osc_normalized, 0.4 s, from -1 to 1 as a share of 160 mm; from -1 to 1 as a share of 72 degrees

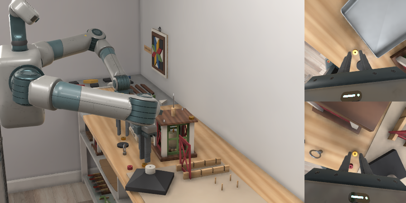R 540 -123 40, 0 -1 -100, 29 -96 1, 32. L 510 198 36, 0 0 -100, 85 -52 0, 31. Base. Camera 89 -1940 918, 25 92 -31, 97 -26 -1

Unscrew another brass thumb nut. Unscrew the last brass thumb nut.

[0.090, 0.015, 0.585, 0.001, -0.003, -0.103, 0.50, 0.084, -0.096, 0.459, 0.004, 0.004, -0.197, 0.51, 0.000, 0.000, 0.000]
